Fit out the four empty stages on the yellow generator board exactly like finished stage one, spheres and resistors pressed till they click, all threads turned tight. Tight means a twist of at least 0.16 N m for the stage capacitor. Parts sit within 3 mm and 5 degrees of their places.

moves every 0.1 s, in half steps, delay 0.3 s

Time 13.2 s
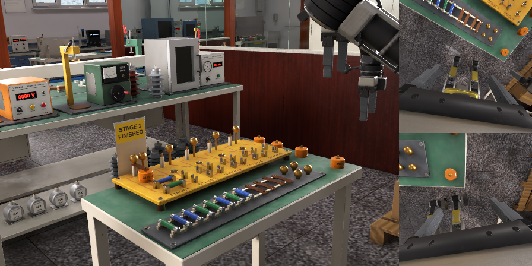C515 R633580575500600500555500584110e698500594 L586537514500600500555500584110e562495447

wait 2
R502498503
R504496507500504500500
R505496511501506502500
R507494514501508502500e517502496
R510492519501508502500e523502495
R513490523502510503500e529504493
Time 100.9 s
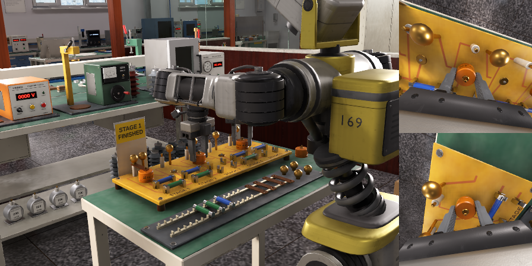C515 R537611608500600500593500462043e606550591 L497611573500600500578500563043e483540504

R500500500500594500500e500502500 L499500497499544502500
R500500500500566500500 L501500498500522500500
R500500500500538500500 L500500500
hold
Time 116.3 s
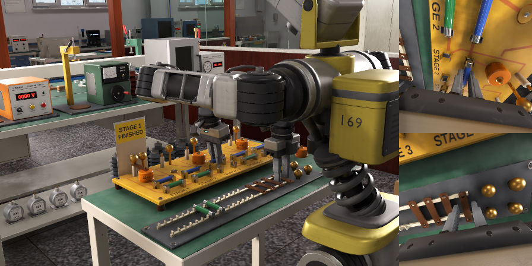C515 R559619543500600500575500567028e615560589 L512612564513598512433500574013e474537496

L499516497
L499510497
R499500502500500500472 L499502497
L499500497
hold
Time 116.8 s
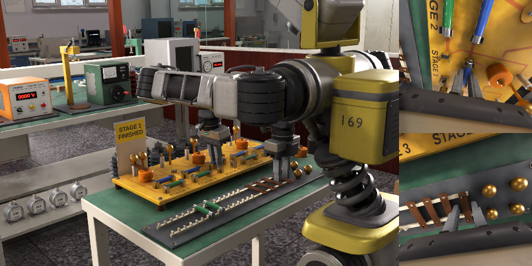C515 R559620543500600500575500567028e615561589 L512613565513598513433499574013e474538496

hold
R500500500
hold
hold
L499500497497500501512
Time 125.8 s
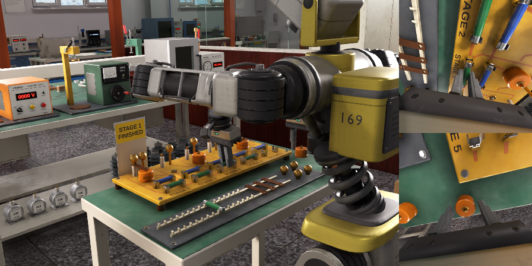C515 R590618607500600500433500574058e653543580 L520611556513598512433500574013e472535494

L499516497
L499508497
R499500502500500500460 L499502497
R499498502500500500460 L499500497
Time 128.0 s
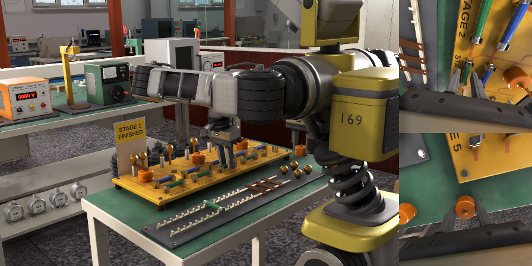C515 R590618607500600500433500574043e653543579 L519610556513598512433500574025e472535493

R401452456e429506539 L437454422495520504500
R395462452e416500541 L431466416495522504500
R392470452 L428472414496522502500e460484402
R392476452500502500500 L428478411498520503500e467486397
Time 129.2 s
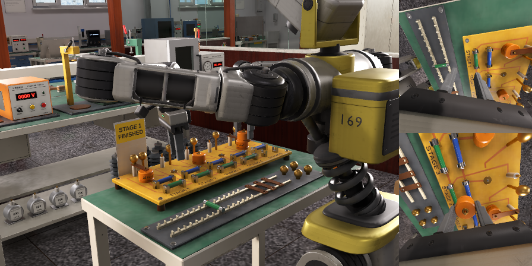C515 R535596582500600500435500576043e604544592 L484588512508600504465499594041e455525440

R390506451500502500500 L425498412498520506500
R390510451 L424498413499520504500
R395516455 L427498416499520504500
R405522459501500503500 L434500423498520506500
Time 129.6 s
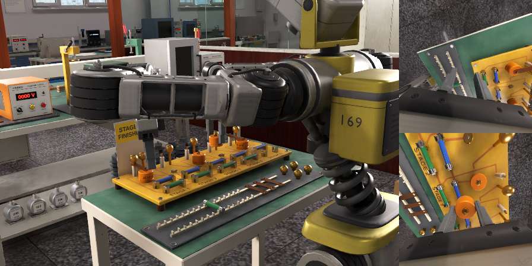C515 R512596571500600500436500577043e579544585 L469587493506600502480500598041e459530418

R423526467501502503500 L446500434498520506500
R444530476 L458502449498516503500
R465528488 L469502464499510502500
R482524495 L479500478
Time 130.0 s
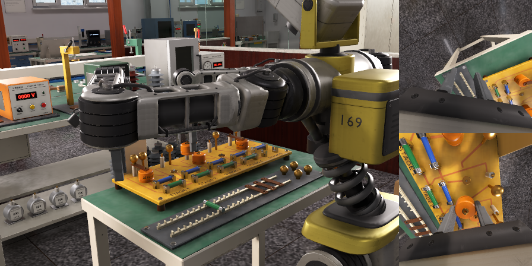C515 R487599559501600500437501577043e558545569 L452586473502600501496499600041e467535402

R493514500 L489500488499502502500
R499506502
L500500500
hold
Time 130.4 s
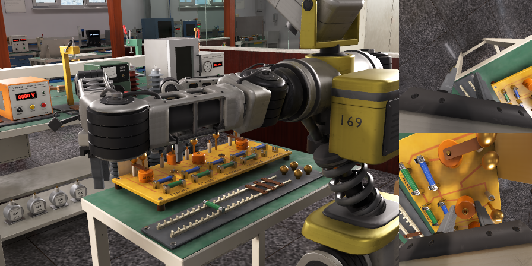C515 R479604556500600500437500578043e550547560 L445587465501600500505500600041e471538397

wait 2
R500508500
R500516500
R500518500
R500514500
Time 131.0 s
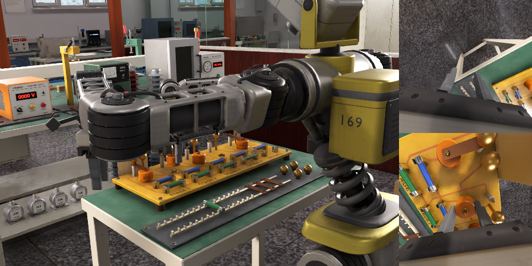C515 R478606556500600500437500578043e550548559 L444586464500600500505500600041e471538397

R500510500
R500508500
R500506500
hold
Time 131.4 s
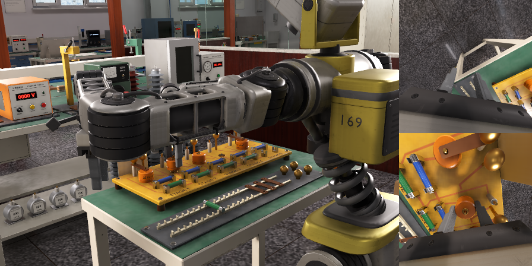C515 R478609556500600500437500578043e550550559 L444586464500600500505500600041e471538397

hold
R500502500500518500505
R501502498500542500500e499496502
R501502498500576500500
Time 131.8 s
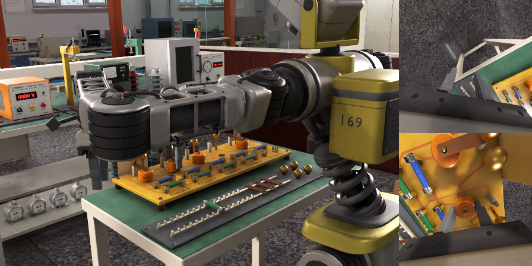C515 R478610556500600500437500578043e550550558 L444586464500600500505500600041e471538397

R501504498500604500500
R501504498500616500500
R500504500500620500500e500502500
R500504500500622500500
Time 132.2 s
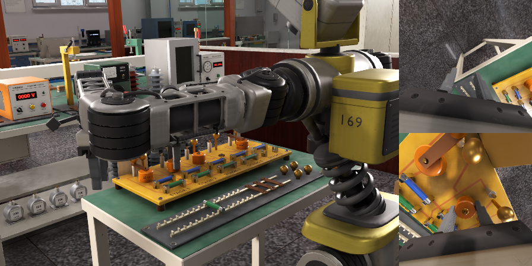C515 R478610556500600500464500593043e550550559 L444586464500600500505500600041e471537397

R500504500500616500500
R500504500500590500500
R500502500500558500500
R500502500500530500500
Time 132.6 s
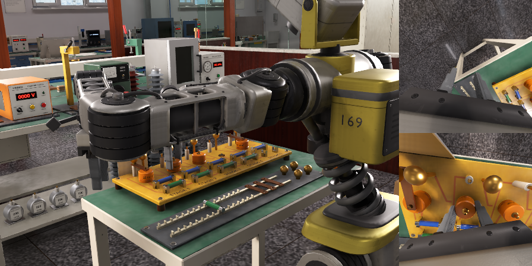C515 R478610555500600500557500582043e550550558 L444586464500600500505500600041e471538397

hold
hold
R500504500500500500510
R500504500500500500509
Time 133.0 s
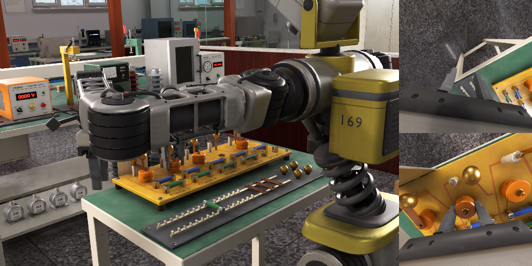C515 R478610555500600500583500556043e550551558 L444586464500600500505500600041e471538397

hold
hold
R500496500
R502486501
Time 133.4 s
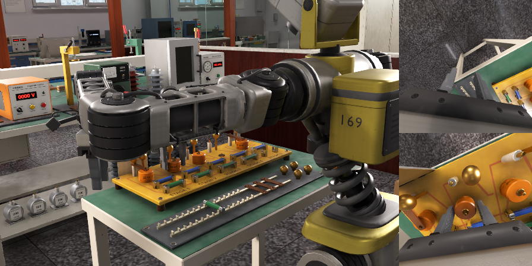C515 R478611555500600500583500556052e550552558 L444586464500600500505500600041e471538397

R502474501
R499464502
R502458494
R515460467498498499500e507480517
R530466438497496498475
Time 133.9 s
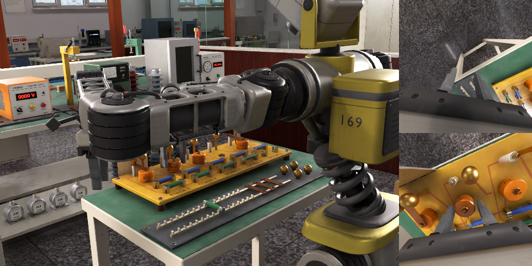C515 R478609555500600500583500556052e550551559 L444586464500600500505500600041e471538397

R542478410495494494500
R551490392493494493500
R556500383492492494500
R556506383492492494500e501518496
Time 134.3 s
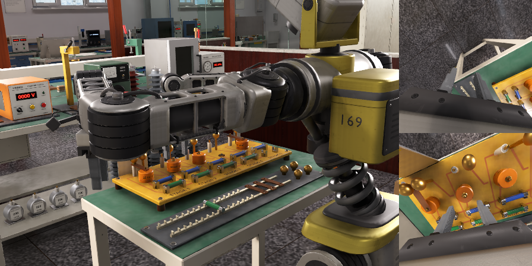C515 R481600549500600499582500557050e552547562 L444586464500600500505500600041e471537397

R556512383492492494500
R555520385492492494500
R550528396493492493500
R542532410493494493500
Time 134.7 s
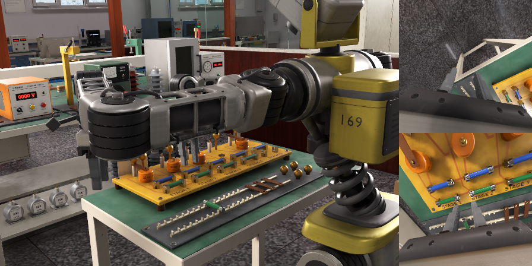C515 R493599525504600494579500561027e553551563 L444586464500600500505500600041e471537397

R532536432492494494500
R522538454493496495500
R511532476497496498500
R504520491
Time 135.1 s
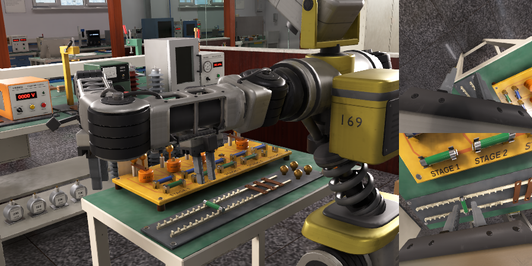C515 R503603505509599490576500565027e551557557 L444586464500600500505500600041e471537397

R501510498
R500504500
hold
hold
